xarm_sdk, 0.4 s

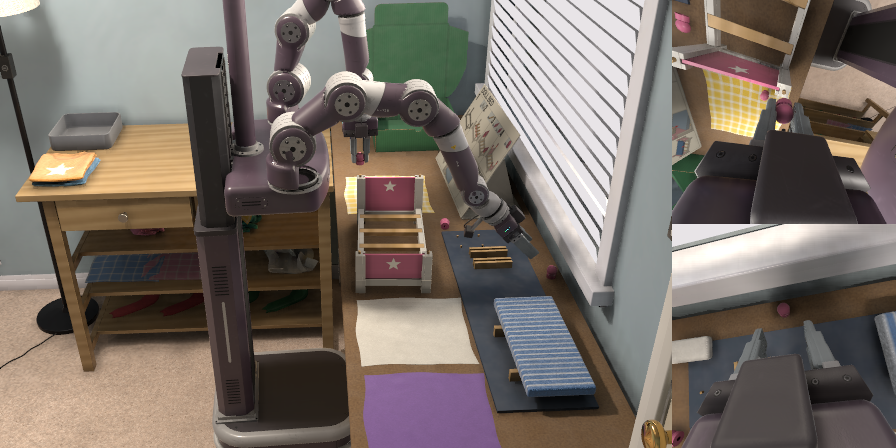R 644 -210 859, 68 -3 -74, -4 -100 0, 55. L 250 134 969, -1 0 -100, -100 -1 1, 24. Base. Camera 50 -1794 1876, 6 86 -50, 100 -8 -2
right.set_servo_cartesian([643.6, -210.0, 859.4, 179.9, -42.6, -2.2])
right.set_gripper_position(497)
left.set_servo_cartesian([250.2, 134.1, 969.4, 179.6, -0.1, -89.7])
left.set_gripper_position(215)
base.move(0.0, 0.0, 0.0)

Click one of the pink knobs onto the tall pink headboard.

right.set_servo_cartesian([643.9, -210.1, 859.2, 179.9, -42.6, -2.2])
left.set_servo_cartesian([248.5, 133.6, 950.1, 179.8, -0.1, -89.8])
left.set_gripper_position(125)
